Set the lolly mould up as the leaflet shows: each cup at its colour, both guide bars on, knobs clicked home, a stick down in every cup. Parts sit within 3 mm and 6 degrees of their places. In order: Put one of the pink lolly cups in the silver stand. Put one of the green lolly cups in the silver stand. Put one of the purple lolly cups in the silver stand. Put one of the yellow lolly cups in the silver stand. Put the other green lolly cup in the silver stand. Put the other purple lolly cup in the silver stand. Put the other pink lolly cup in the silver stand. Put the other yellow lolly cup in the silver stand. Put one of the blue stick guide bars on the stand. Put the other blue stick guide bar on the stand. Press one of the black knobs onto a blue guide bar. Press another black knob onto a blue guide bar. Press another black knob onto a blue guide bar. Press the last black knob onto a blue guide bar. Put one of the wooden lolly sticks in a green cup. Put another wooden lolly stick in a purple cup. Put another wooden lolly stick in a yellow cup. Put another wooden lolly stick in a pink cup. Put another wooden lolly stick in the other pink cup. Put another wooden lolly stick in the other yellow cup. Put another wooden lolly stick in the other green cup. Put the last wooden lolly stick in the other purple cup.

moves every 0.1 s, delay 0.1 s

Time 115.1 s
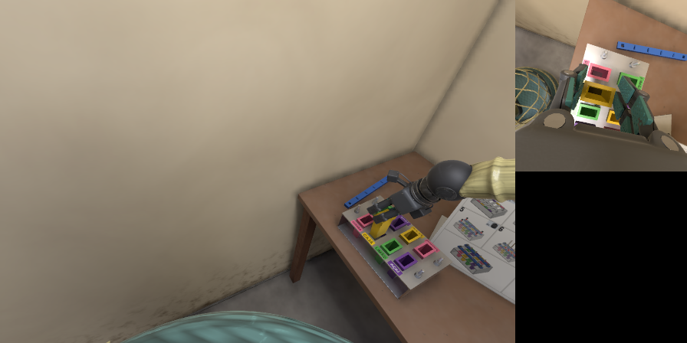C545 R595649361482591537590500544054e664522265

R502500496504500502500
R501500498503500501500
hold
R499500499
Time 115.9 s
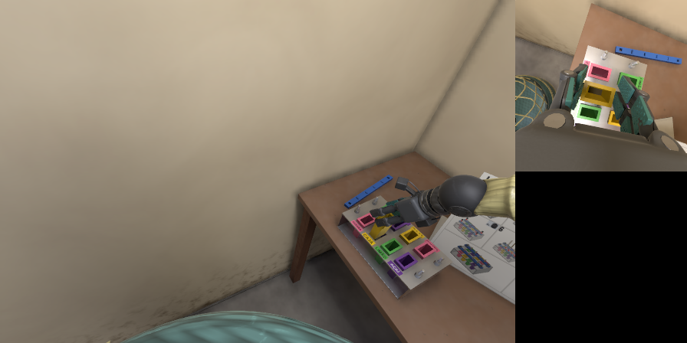C545 R595649360479588543590500544054e667525260

R499525499
R500526500
R500523500
R499518500
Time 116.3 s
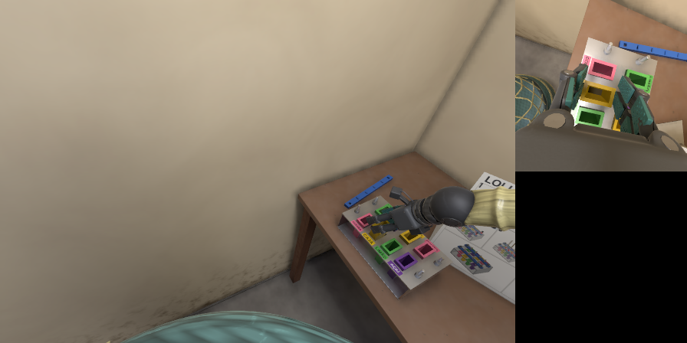C545 R595661359479588542590500544054e669535265

R499514499
R500511499
R500506500
hold
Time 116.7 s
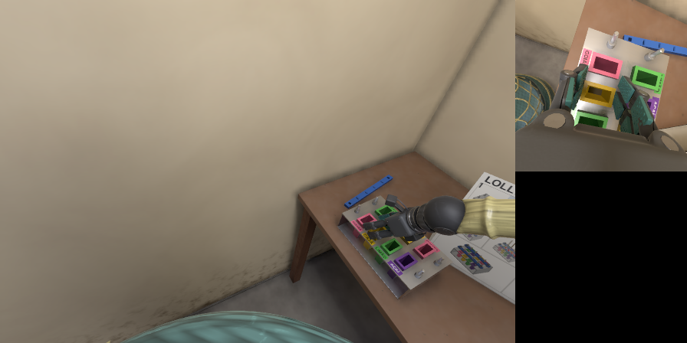C545 R595667359479588543590500544054e670539266

hold
R500503500
R500505500
hold
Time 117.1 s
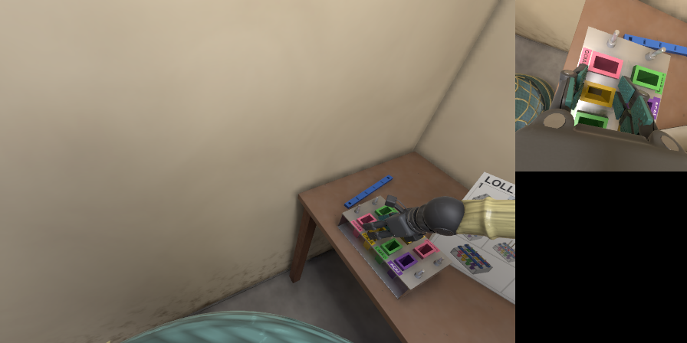C545 R595667359479588542590500544054e670539267

hold
R500503500
R500501500500500500510
R500500500500500500508
hold
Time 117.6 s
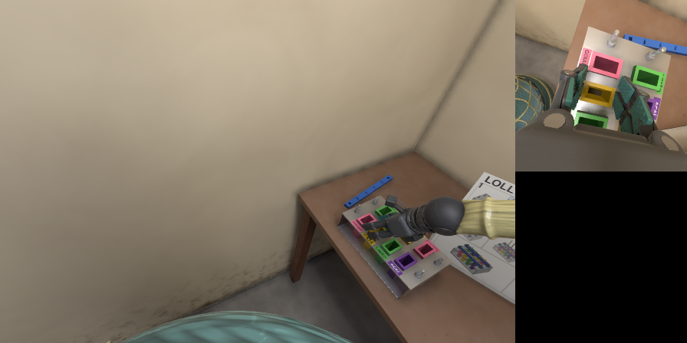C545 R595667359479588542590500544054e670539267

hold
R499498500
R499489500
R501478501500501500500
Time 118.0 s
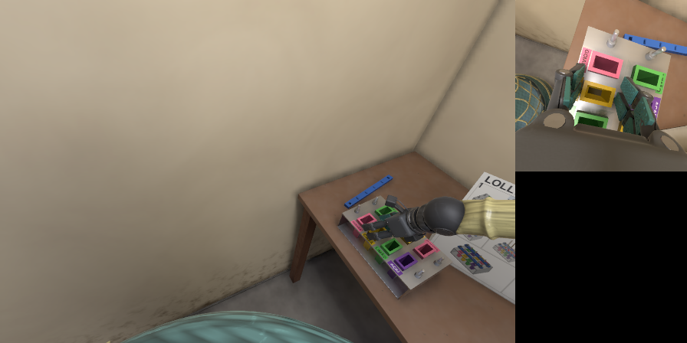C545 R595667359479588542590500544062e670539266

R508472505497505501497
R515473510494509503495e489471498
R521481516492512503500e491480501
R525491518491515503497
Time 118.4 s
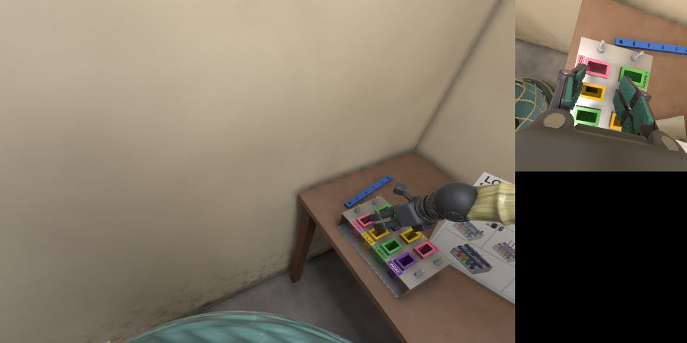C545 R599656362480589540593504537057e667528264

R526496520492516504500
R525497520492516504497
R524499520492515503500
R523501521492515502497
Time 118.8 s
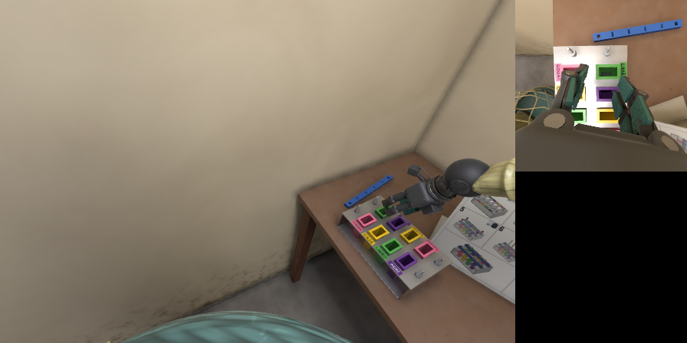C545 R612653371484593532599514510051e665528267

R523503522492516502500
R522505523493517501497
R520506525493517501500
R517506526493516501497
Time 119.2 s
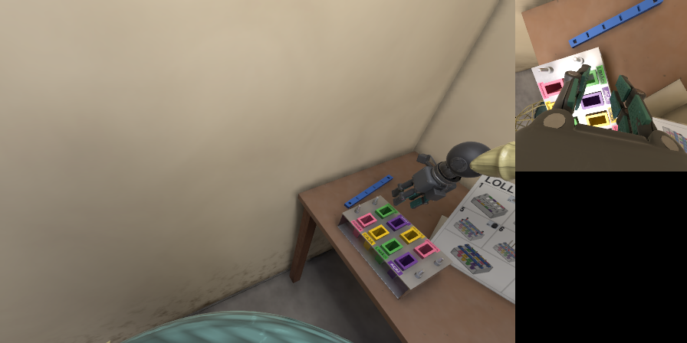C545 R622655381488596524597516484045e662530276

R514507528493516500500
R511508529493517500500
R506507531494517500500
R501508531494516499500
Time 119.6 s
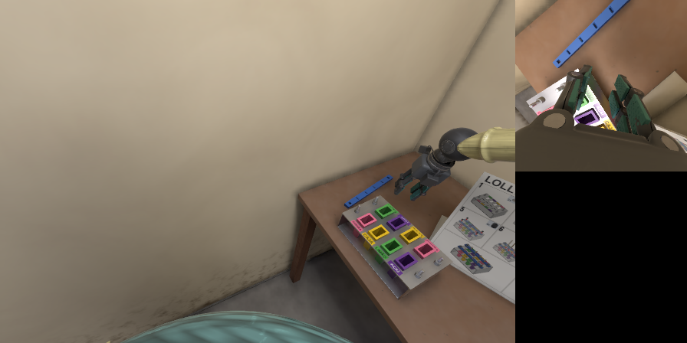C545 R628658394492598515590514458042e655534290

R495508530494517499500
R490509529494517499500
R485510527495516498500
R482510524495516498500
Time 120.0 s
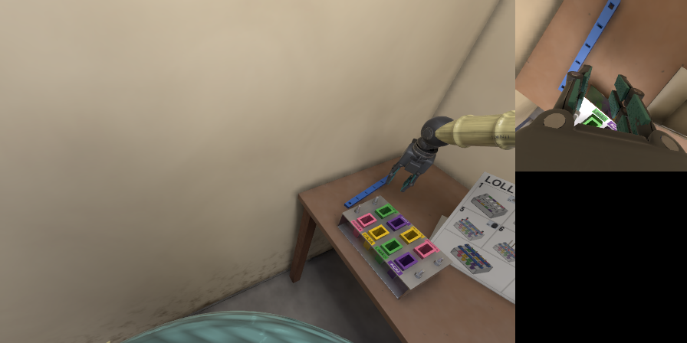C545 R625662407495600508576508436042e643538305

R482511520495515498500
R483512516496512498500
R486515511498510499500
R489515508498507499500
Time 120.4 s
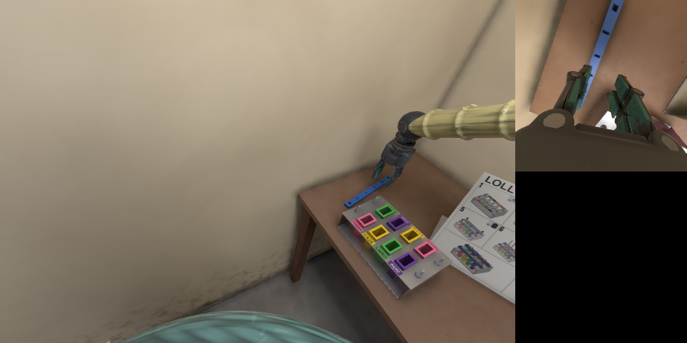C545 R618667414499600501563502422042e635542315

R493512505499504499500
R496509502
hold
hold
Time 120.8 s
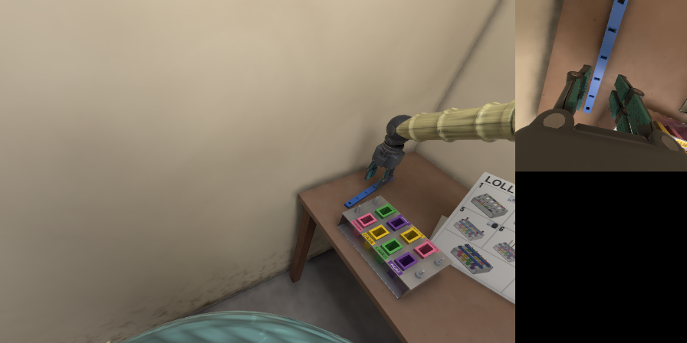C545 R615672417500600500557500418042e631546319

hold
R500500500
R500502501
R501512502500501500500
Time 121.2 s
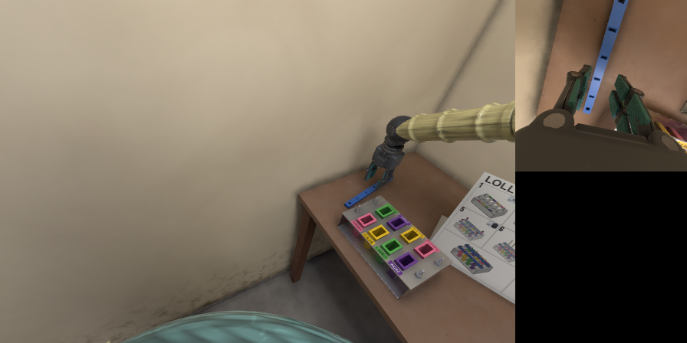C545 R615673417500600500557500418042e631546319

R502522504500501500496e495516508
R503529505e494521510
R503529505
R501525502
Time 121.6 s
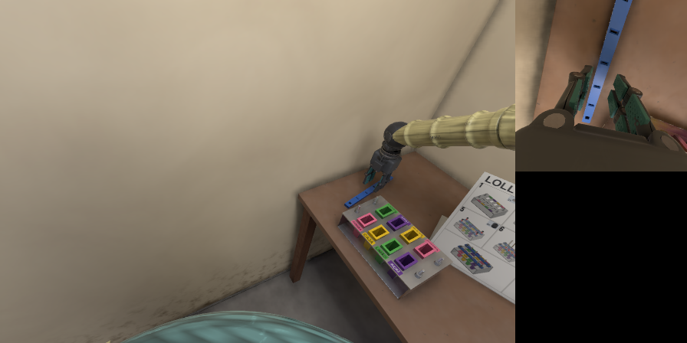C545 R616683419500600500556500417038e629555323

R500517500
R500508500
R499503500500500500497
R499500500
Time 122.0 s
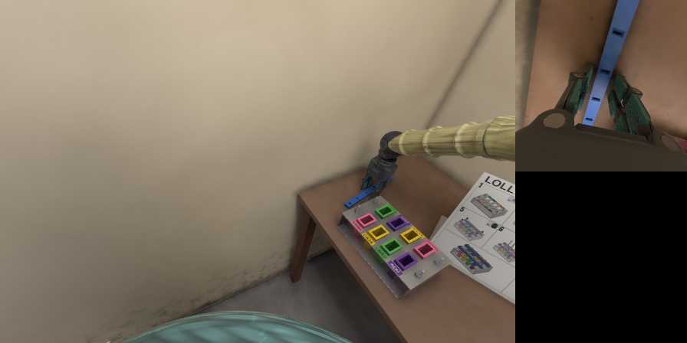C545 R616689419500600500556500417038e628558324

R500499500500500500474
hold
hold
hold
